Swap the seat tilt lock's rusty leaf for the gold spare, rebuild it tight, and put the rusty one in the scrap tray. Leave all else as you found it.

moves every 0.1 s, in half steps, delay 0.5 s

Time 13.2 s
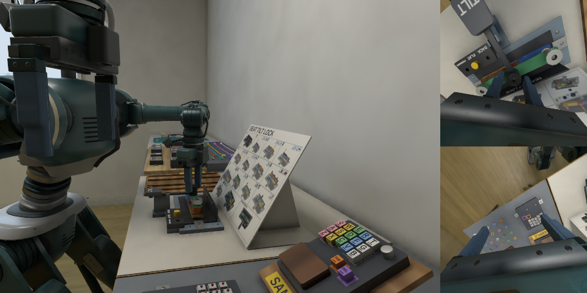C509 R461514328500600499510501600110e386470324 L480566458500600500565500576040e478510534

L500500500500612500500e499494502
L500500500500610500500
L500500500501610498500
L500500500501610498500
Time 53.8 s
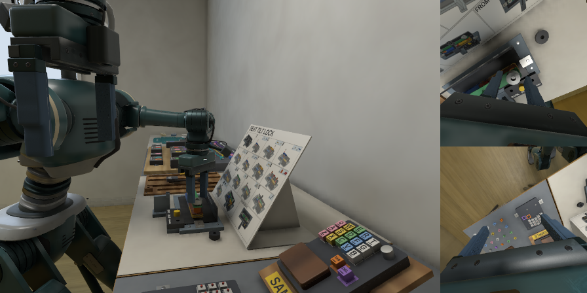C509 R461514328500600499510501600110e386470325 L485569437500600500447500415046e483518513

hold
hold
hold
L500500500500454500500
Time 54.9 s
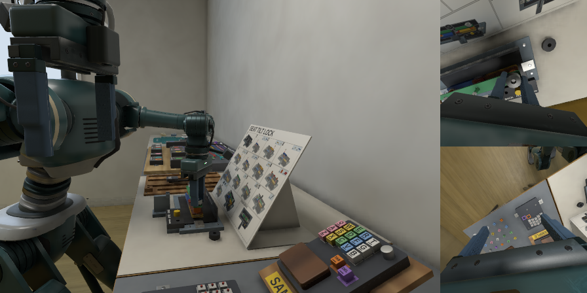C509 R461514328500600499510501600110e386470325 L485570438500600500486500401029e483520513

L497496496499386502500
L498496495499386502500
L500496496499388502500e500502496
L500496496497388501500
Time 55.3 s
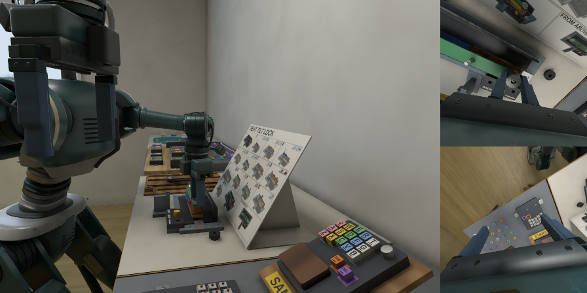C509 R461514328500600499510501600110e386470325 L485570438500600500562500421029e483522513

L500496496497388501500
L500496496497388501500
L502496496497386501500
L502496496497386501500e499506497
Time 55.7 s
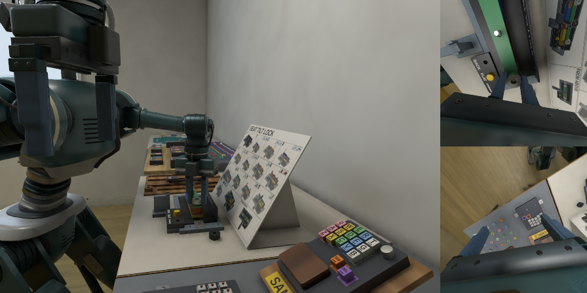C509 R461514328500600499510501600110e386470325 L484570438501600501600500491029e483523513

L502496496497386501500
L504496497497394501511
L504496497498432499500
L501498498498474499500
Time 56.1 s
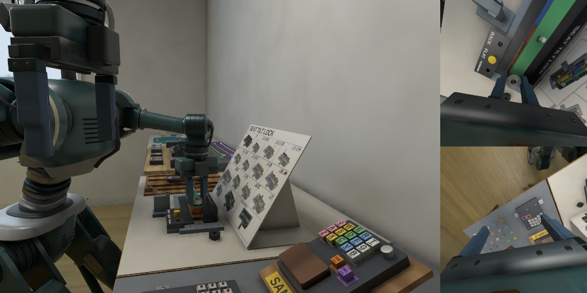C509 R461514328500600499510501600110e386470325 L484570438500600501575499566029e482526512

hold
L500500500500506500500
L502500501500542500500
L500500500500580500500
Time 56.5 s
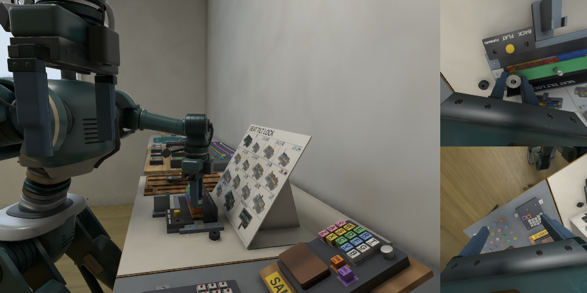C509 R461514328500600499510501600110e386470325 L485569437500600501508499600036e482527512

L500500500500600500500
L500500500500604500500
L500500500500604500500
L500500500500604500500e503484504
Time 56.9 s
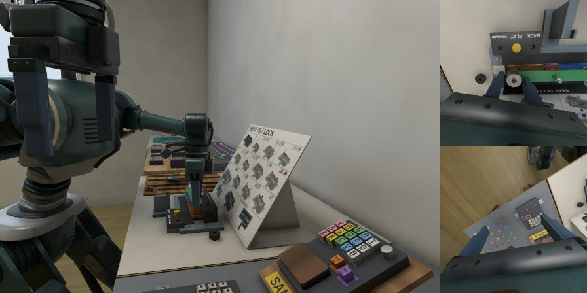C509 R461514328500600499510501600110e386470325 L484569437500600500508500600040e482527512

L500500500501604498500
L500500500501604498500
L500500500500604500500
L500500500500604500500
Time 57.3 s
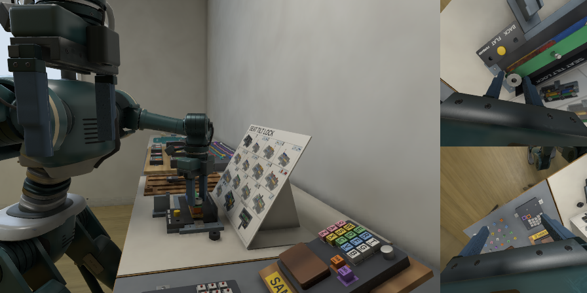C509 R461514328500600499510501600110e386470325 L484569437500600500571500570040e482525513

L500500500500604500500
L500500500499604497500
L500498500498602499500
L500500500500604500500
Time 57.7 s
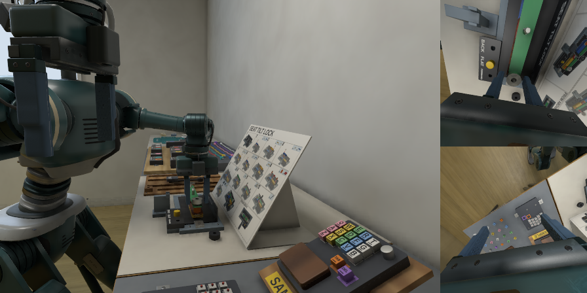C509 R461514328500600499510501600110e386470325 L484569437500600500600500503040e483523513

L500500500501604498500
L500500500501604498500
L500500500501604498500e502484501
L500500500500604500500
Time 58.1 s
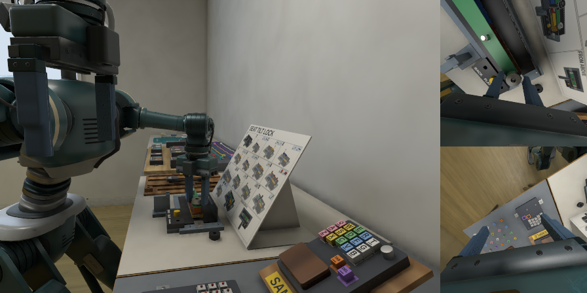C509 R461514328500600499510501600110e386470325 L484569437500600500575500434040e483522513

L500500500500604500500
L500500500500598500500
L500500500500562500500
L500500500500524500500
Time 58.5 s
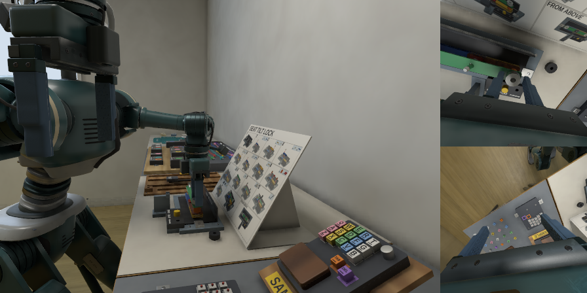C509 R461514328500600499510501600110e386470325 L485569437500600500509500400040e483520513

L500500500
hold
L498500499
L495500493
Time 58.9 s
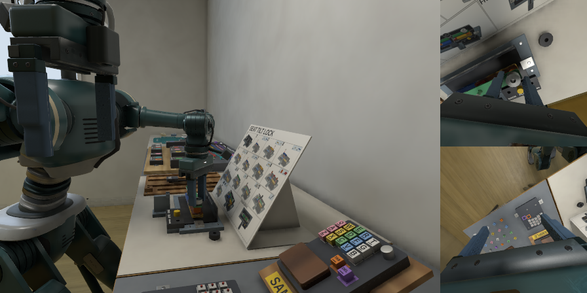C509 R461514328500600499510501600110e386470325 L485569437500600500442500418040e483519513

L489500490
L482500500
L471498508
L465498503
L463498489
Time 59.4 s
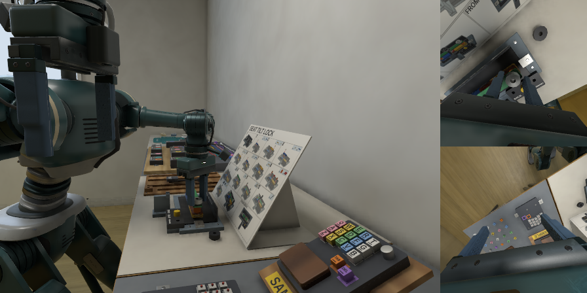C509 R461514328500600499510501600110e386470325 L484569437500600500439500421040e483519513

L465498472
L475498461
L497500461
L513500464
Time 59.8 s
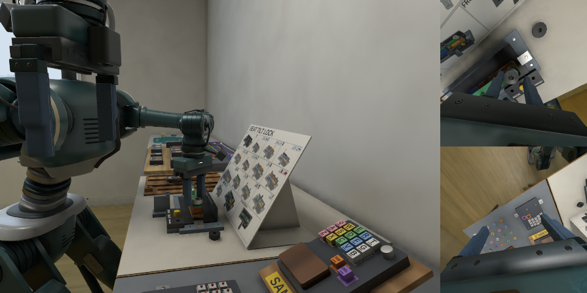C509 R461514328500600499510501600110e386470325 L481569438500600501440501420042e483519513

L526500470
L532500476
L532500485
L537500494
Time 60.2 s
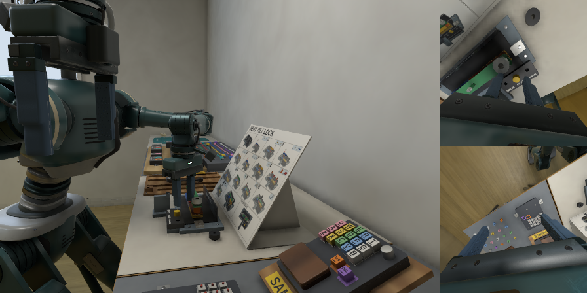C509 R460514328500600499510501600110e386470325 L475569434500600502439501420040e484519508

L534500508
L530500521
L520500532
L508502538
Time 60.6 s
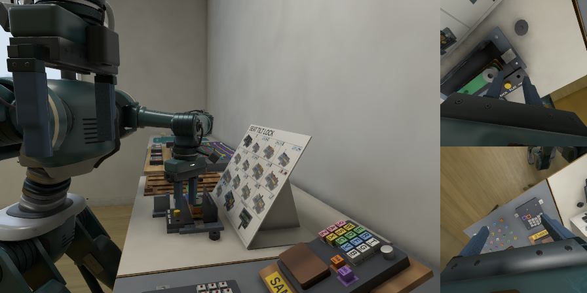C509 R461514328500600499510501600110e386470325 L479569428499600501439500421040e484519503

L489502537
L473500531
L464500523
L463500515
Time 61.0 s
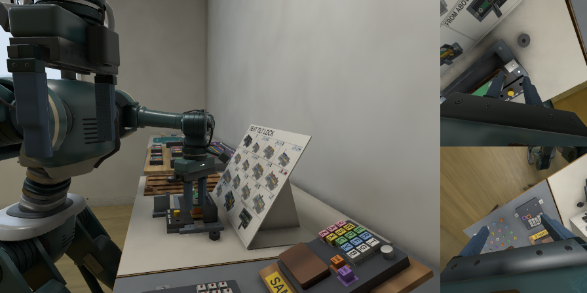C509 R461514328500600499510501600110e386470325 L485569429500600500439500421040e484519506

L461500503
L463500489
L464500473e503496477
L475500461
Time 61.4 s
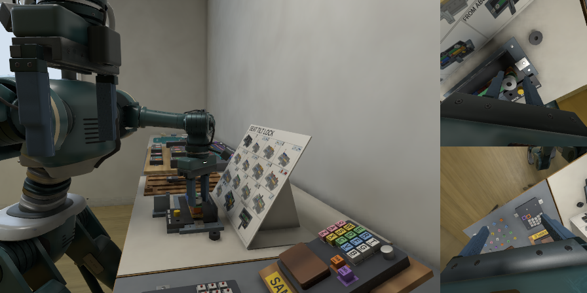C509 R461514328500600499510501600110e386470325 L484569436501600500439501421041e483519512

L495500460
L513500464
L526500470
L532502476
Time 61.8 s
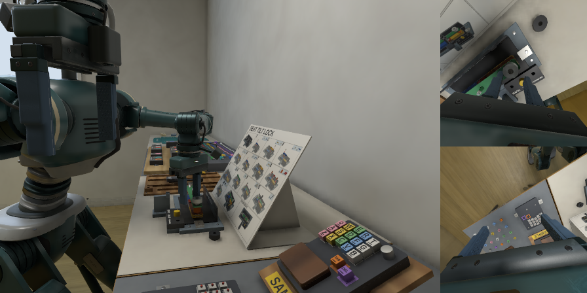C509 R461514329500600499510501600110e386470325 L477569438500600502440502420041e483519511

L532502485
L535502493
L534500508
L530502521
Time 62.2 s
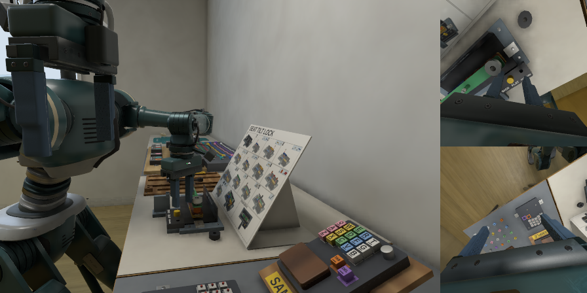C509 R460514328500600499510501600110e386470325 L476568430500600501439501420040e484518505

L520500532
L506502537
L489500537
L476500531
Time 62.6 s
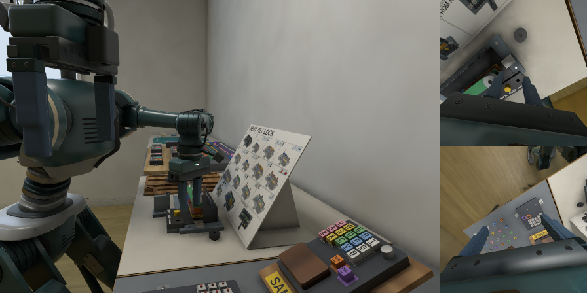C509 R461514328500600499510501600110e386470325 L482568427500600500439500421040e484518503

L480500522
L495502515
L503502508
L503500504
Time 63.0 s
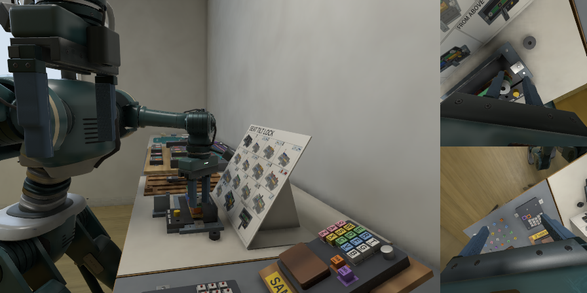C509 R461514328500600499510501600110e386470325 L487568433501600500439500421041e484518510

hold
L500500500500500500460
L500500500
hold
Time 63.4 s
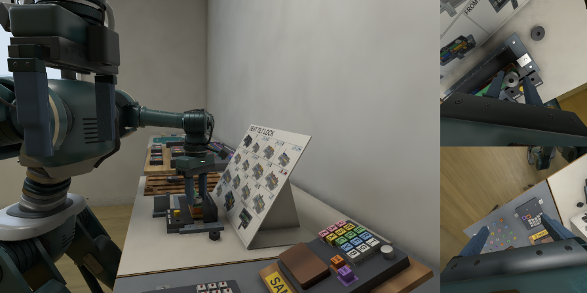C509 R461514328500600499510501600110e386470325 L484568437500600500439500421040e483518513

hold
hold
hold
L498500499500458500500
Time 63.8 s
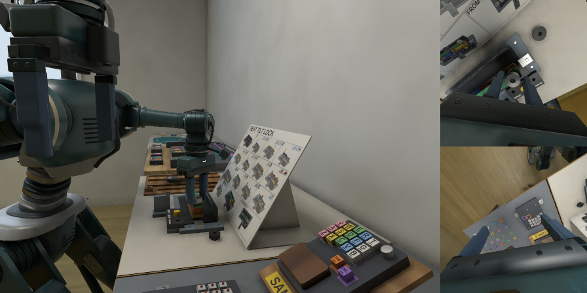C509 R461514328500600499510501600110e386470325 L485568437500600500439500421034e483518513

L498500499500414500500
L498500499499394502500e500500500
L498500499499394502500
L498500499499392502500
L499500497499392502500
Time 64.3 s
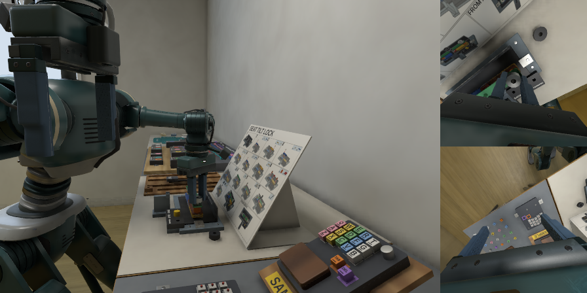C509 R461514328500600499510501600110e386470325 L485568438500600500441500419028e483519513

L497500496499394502500
L499500497500392500500
L499500497500392500500e500502500
L501500498500392500500
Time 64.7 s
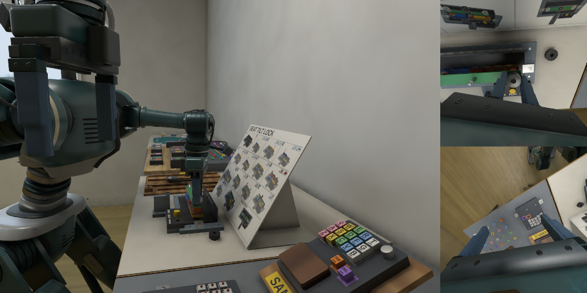C509 R461514328500600499510501600110e386470325 L485568438500600501512501401028e483519513

L501500498500394500500
L501500498500392500500
L501500498500392500500
L501500498500392500500e499506502
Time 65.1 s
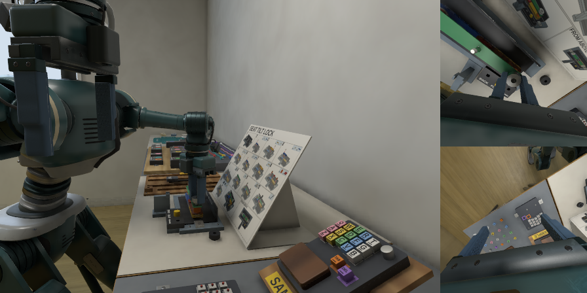C509 R461514328500600499510501600110e386470325 L484568438500600500578501438027e483521513

L501500498499394502500
L501500498499394502500
L501500498499394502500
L501500498497392501500e499504497
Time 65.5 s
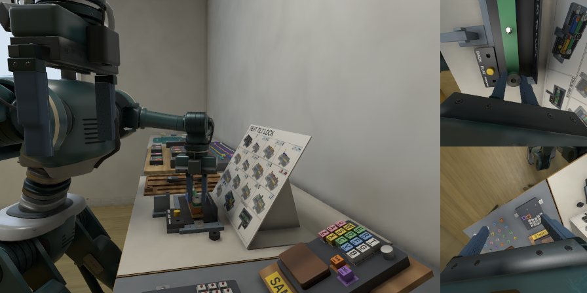C509 R461514328500600499510501600110e386470325 L484568438500600500600500510027e483523513

L501500498497392501500
L501500498497392501500
L501498498497392501500
L501498498499394502500
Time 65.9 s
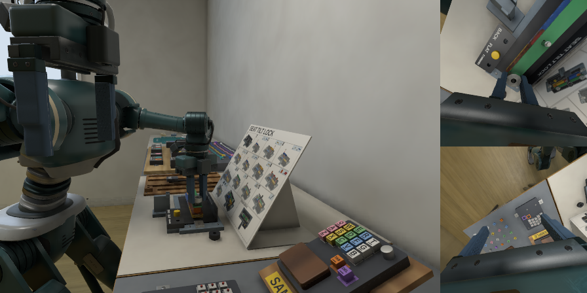C509 R461514328500600499510501600110e386470325 L484568438500600501565499576027e482524512

L501498498500394500500e500502496
L501496498500394500500e504480506
L501496498498394499500
L501496498498400499500
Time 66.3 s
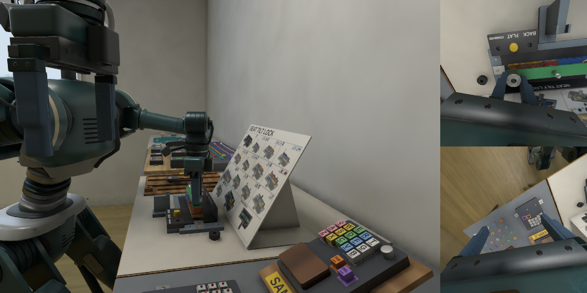C509 R461514328500600499510501600110e386470325 L484568438500600500492500600027e482526512

L500498500500436500500e500500500
L500500500500476500500
L500500500
hold
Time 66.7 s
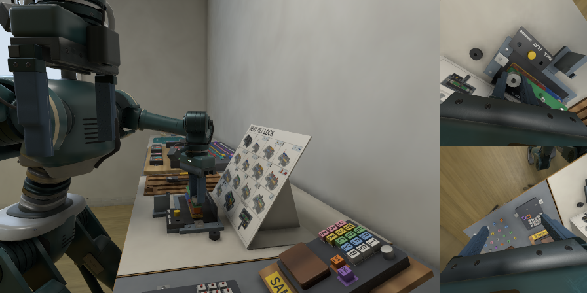C509 R461514328500600499510501600110e386470325 L485568438500600501425500566027e482525512

L500498500
L500488500500504500500
L500476504500510500500
L501462521500532500500
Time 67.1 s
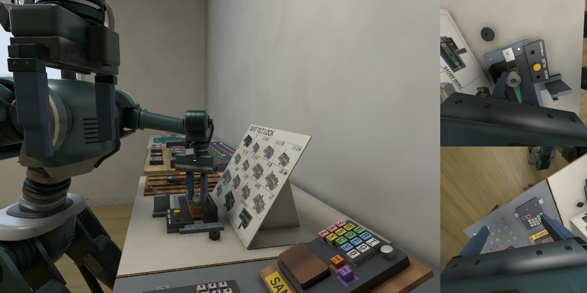C509 R461514328500600499510501600110e386470325 L485567437500600500406500533027e482525512

L501454543500556500500e500452545
L501464574500572500500e491456576
L502480599502578501500e480474595
L502496610502582501500
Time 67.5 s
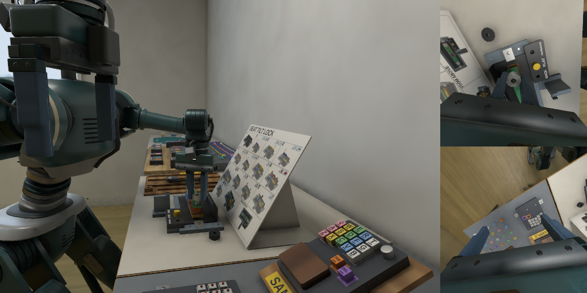C509 R461514328500600499510501600110e386470325 L484565438500600500407500537027e483524512

L502502613503582499500
L502506614503582499500
L502506614503582499500
L502506614502584501500
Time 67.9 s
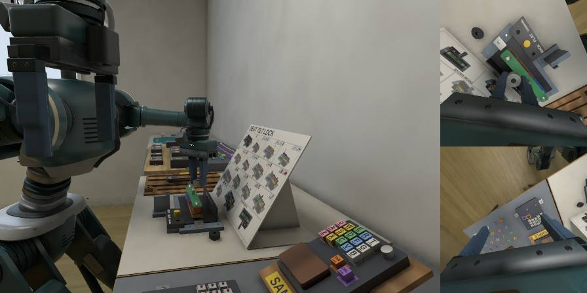C509 R461514328500600499510501600110e386470325 L485558452500600500434500575027e481517527

L502504613502584501500
L502504613502584501500
L501506612503584499500
L501508612503584499500
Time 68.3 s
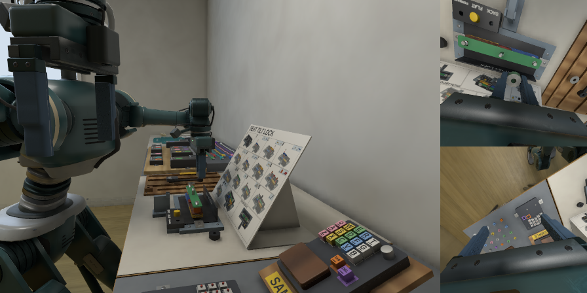C509 R461514328500600499510501600110e386470325 L485559476500600500488500599027e470517549

L502516610502584501500
L502536599502584501500
L501558583503582499500
L499574555503572499500
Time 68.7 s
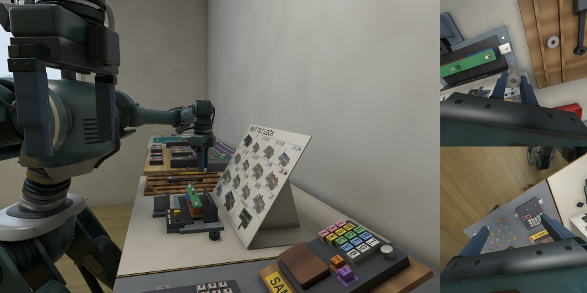C509 R461514328500600499510501600110e386470325 L486560499500600499546501589027e452517567

L500576531502558501500
L501562512502536501500
L499542502
L501524498
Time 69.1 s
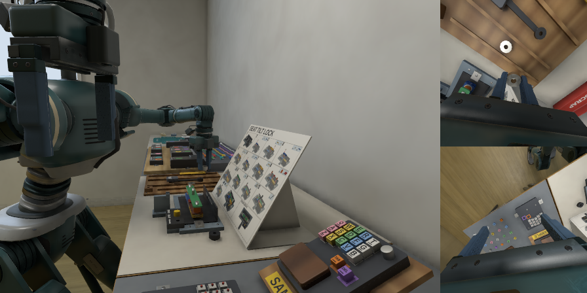C509 R461514328500600499510501600110e386470325 L486567520500600499588500548027e435516576

L500514500
L500506500
L500502500500502500500
hold
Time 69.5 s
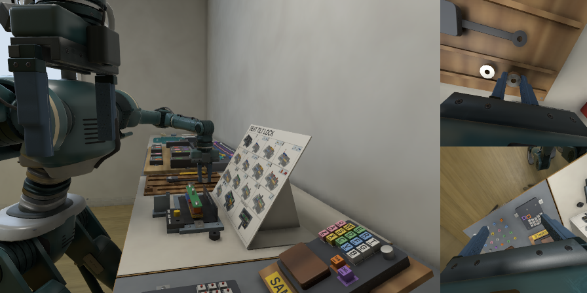C509 R461514328500600499510501600110e386470325 L486580524500600500598500522027e433518577

L500500500500500500500
hold
L500502500
L500504500
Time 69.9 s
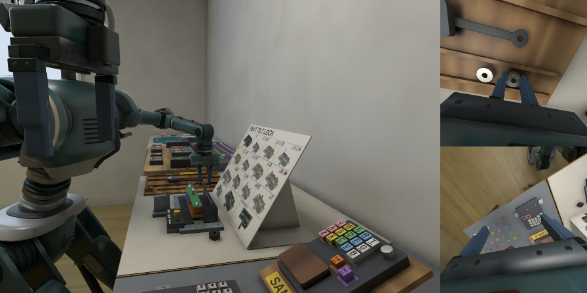C509 R461514328500600499510501600110e386470325 L486582524500600500598500521027e433518577

hold
hold
L500506500500500500512
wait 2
L498500499
L498494499
L498482499
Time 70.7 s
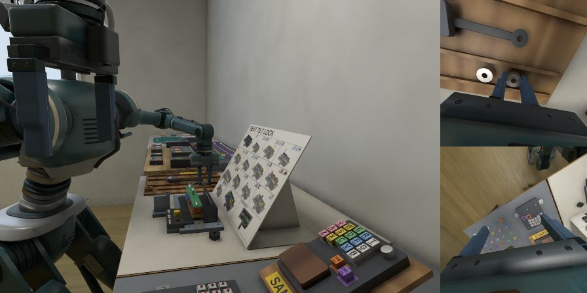C509 R461514328500600499510501600110e386470325 L486582524500600500598500521027e433518577

L501464498
L501444498
L501428485500500500507
L497416465
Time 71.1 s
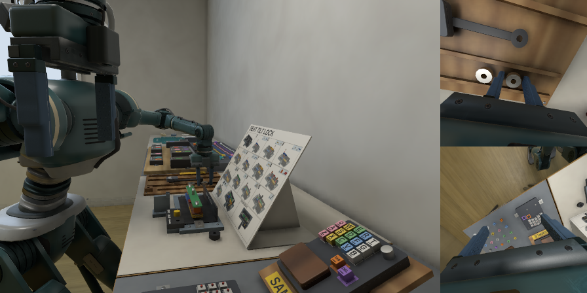C509 R461514328500600499510501600110e386470325 L486583524500600500598500521039e433518577

L495422437
L494442412e572496467
L493466396497498501500
L492482389
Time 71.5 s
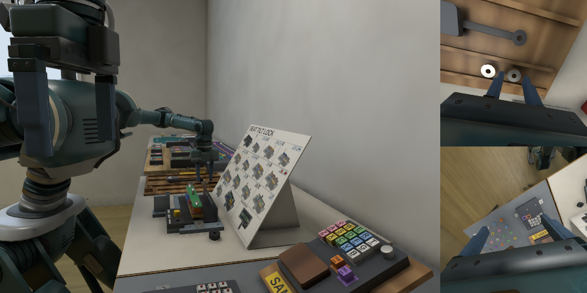C509 R461514328500600499510501600110e386470325 L486574523500600500598500521039e433516577

L490490386
L490492386
L490492384
L490492384
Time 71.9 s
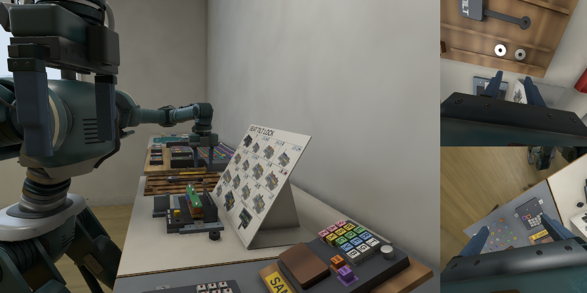C509 R461514328500600499510501600110e386470325 L485559509500600501598500521046e447516571

L490496390e565496409
L490502397497500501500
L491514418
L493530450
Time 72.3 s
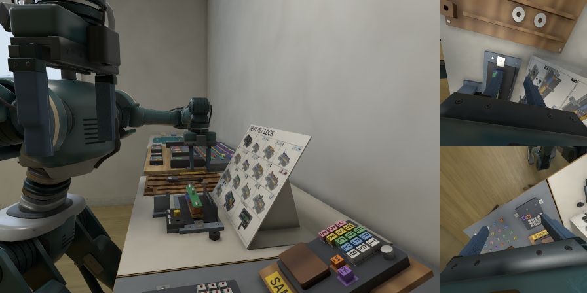C509 R461514328500600499510501600110e386470325 L483557485500600501598500522046e466518554

L498538477
L499540493
L500542500
L500542500
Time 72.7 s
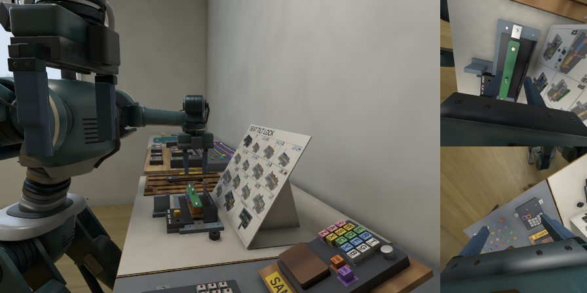C509 R461514328500600499510501600110e386470325 L480556463500600501598500522046e477518535

L500536500
L500524500
L500512500
hold
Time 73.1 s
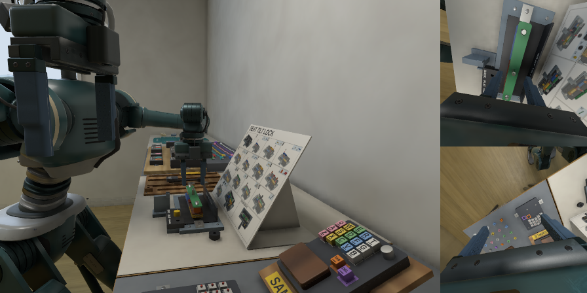C509 R461514328500600499510501600110e386470325 L480565458500600500598500522046e478522533

hold
L500500500500500500460
L500500500500500500460
L500500500500500500460
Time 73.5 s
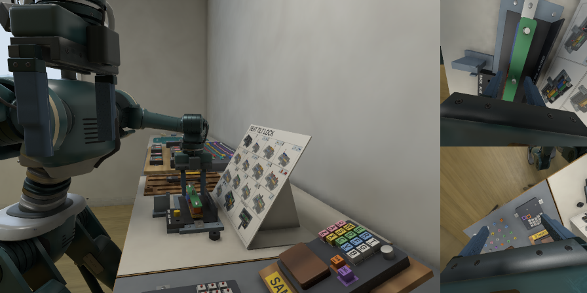C509 R461514328500600499510501600110e386470325 L480571458500600500598500522046e477525533

hold
hold
hold
hold
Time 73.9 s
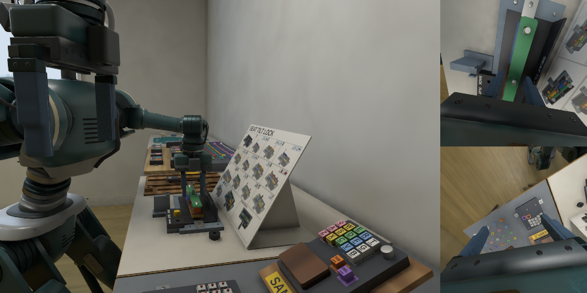C509 R461514328500600499510501600110e386470325 L480571458500600500598500522036e477525533

hold
L500488500
L501476498
L502458496
L498448495
L488450479
L476462459
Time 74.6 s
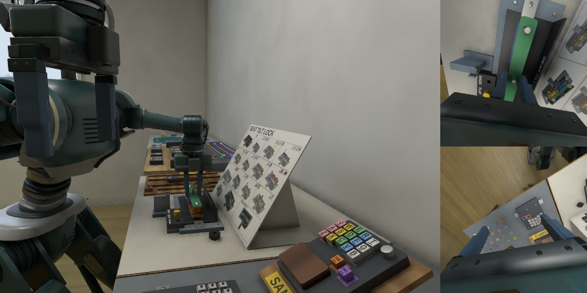C509 R461514328500600499510501600110e386470325 L480571458500600500598500522026e477525533

L460476436e523470435
L448488416e525458418
L441496406498502499500
L440502406
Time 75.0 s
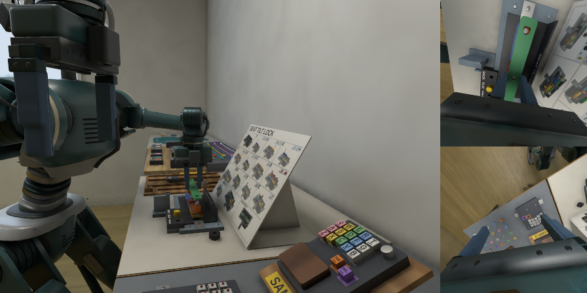C509 R461514328500600499510501600110e386470325 L480562457500600500598500522026e479521531

L439510407499500502500
L443524412
L452552425
L464576442497500501500
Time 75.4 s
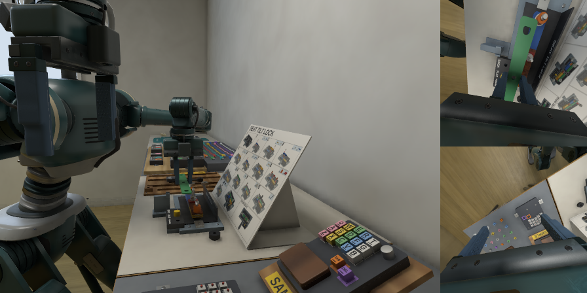C509 R461514328500600499510501600110e386470325 L471558443500600501598500522026e483514514

L477588466
L488584483
L496566496
L498544499
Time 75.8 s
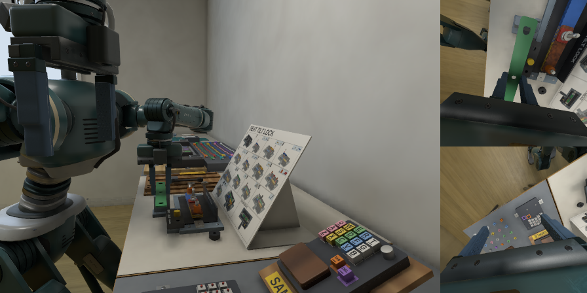C509 R461514328500600499510501600110e386470325 L458562424500600501598500521026e483517493

L500526500
L502514501
hold
L500500500
